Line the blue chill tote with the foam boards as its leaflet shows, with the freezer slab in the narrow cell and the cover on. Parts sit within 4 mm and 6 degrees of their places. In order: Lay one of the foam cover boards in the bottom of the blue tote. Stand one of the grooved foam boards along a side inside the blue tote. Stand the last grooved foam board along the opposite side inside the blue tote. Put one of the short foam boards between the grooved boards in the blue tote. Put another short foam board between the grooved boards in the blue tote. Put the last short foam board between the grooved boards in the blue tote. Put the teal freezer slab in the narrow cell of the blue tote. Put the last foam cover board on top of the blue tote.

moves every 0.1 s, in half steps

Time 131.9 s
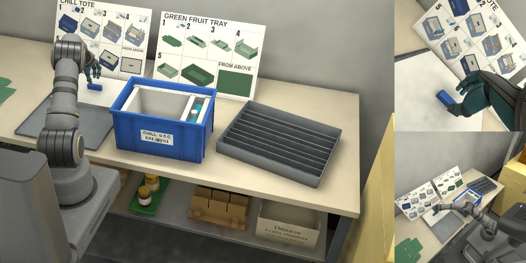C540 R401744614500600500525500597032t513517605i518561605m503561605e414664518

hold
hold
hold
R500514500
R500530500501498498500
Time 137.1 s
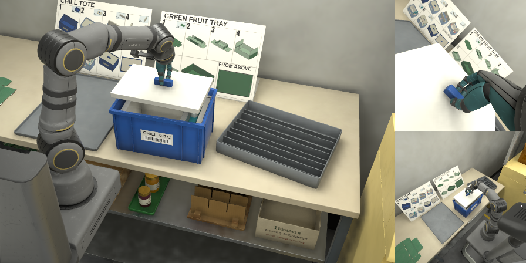C540 R477702550493599490520511597010t514529604i520552603m503551602e428634471

hold
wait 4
R499500502
R499502502
hold
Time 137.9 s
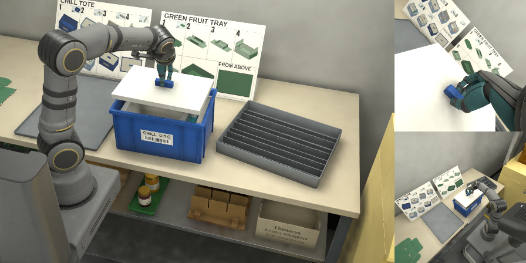C540 R477703549494599490520511597010t514529604i520552603m503551602e428634471

hold
hold
R501506503496498502500
R502512504494494506500
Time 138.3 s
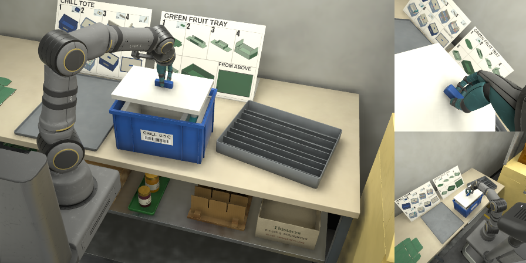C540 R477703549493599489520512597010t514529604i520552603m503551602e428634471

R502520504493494508500
R503524502493494508500
R502526501
R503524502
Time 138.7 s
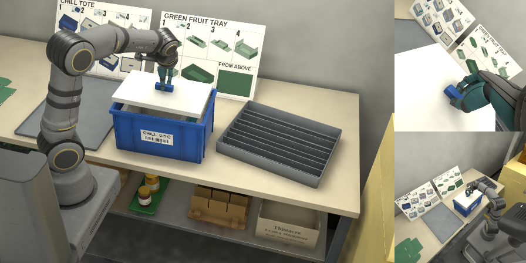C540 R477707550490598485516517597010t514529604i520552603m503551602e432635473

R505520503
R507518504
R505518503501500498500
R502520501502500497500
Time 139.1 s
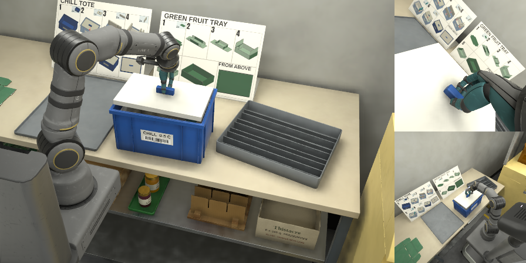C540 R478710550490598485516516597010t514529604i520552603m503551602e433635474

R500520500503500495500
R498522499506500494500
R498524499506500494500
R498528496506500494500
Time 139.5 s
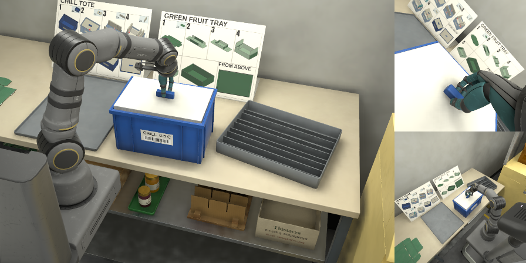C540 R478714550493599488517513598010t514529604i520552603m503551601e433635474

R497524498
R498520499502500497500
hold
R500506500
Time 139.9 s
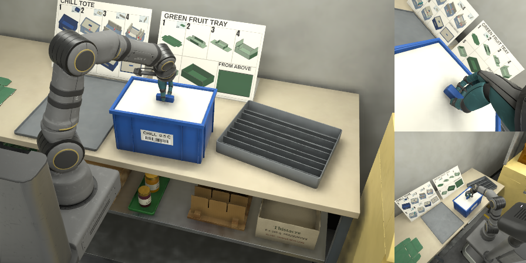C540 R477717550495599489517511598010t514529604i520552603m503551601e433635474

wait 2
Rt500514495i499493498m500494497
Rt500505498i500498499m500498499
Rt500499500i500501500m500501500
Rt500499500
Rt500499500i500502500m500502500
Rt500498500i500503500m500502500
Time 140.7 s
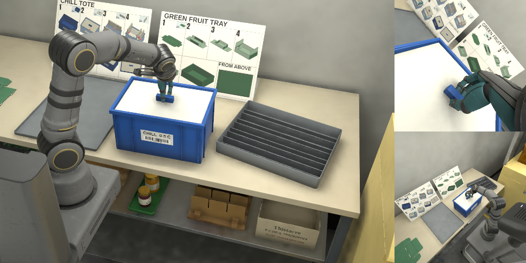C540 R477717550495599489517511598014t514526604i520554603m503553602e433635474

Rt500493500i500507501m500507501
Rt499487500i499512502m500512503
hold
Ri498505501
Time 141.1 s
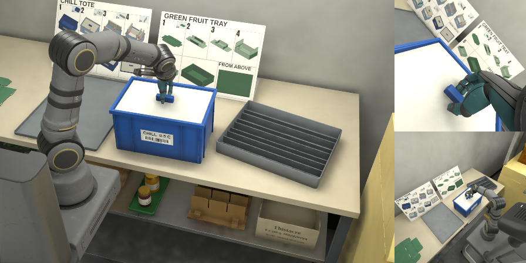C540 R477717550495599489517511598035t513516605i519564605m503563604e433635474

hold
Ri499500500
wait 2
R500498500m500500501
R500488500
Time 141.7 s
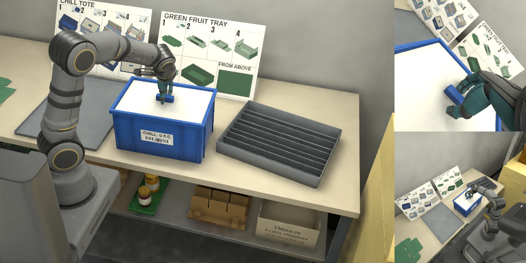C540 R477717550495599489517511598040t513513604i518565605m503566605e433635474

R500474500
R502452501
R499434497
R495416481
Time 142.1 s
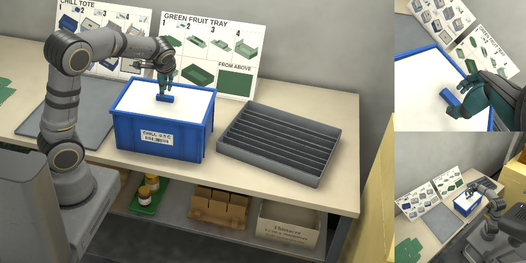C540 R477710549495599489517511598040t513513604i518565605m503565606e431634472

R491402462
R486394442
R483392436
R484406439
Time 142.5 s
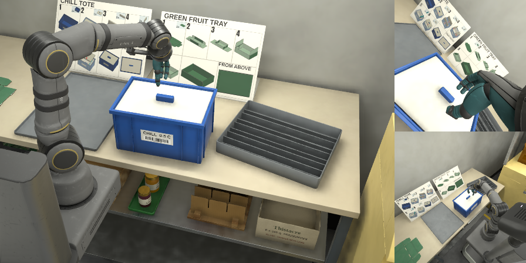C540 R475693540495599490517511598040t513513604i518565605m503565606e421632467

R488426451
R493454470
hold
hold
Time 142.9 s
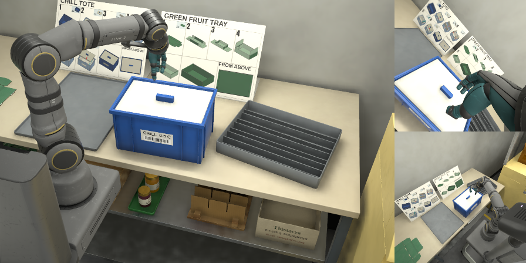C540 R473685535495599489517511598040t513513604i518565605m503565606e415632463

hold
hold
hold
hold
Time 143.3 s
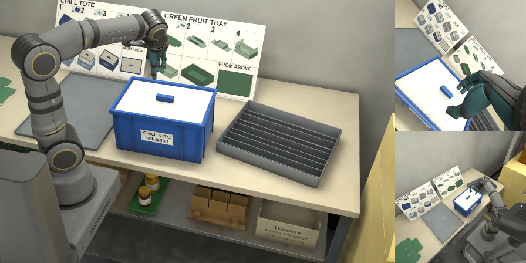C540 R474685535495599489517511598040t513513604i518565605m503565606e415632463

hold
hold
hold
hold
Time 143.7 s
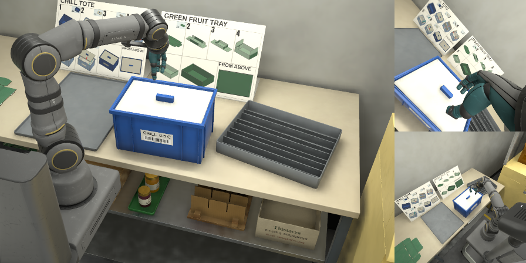C540 R474685535495599489517511598040t513513604i518565605m503565606e415632463

done
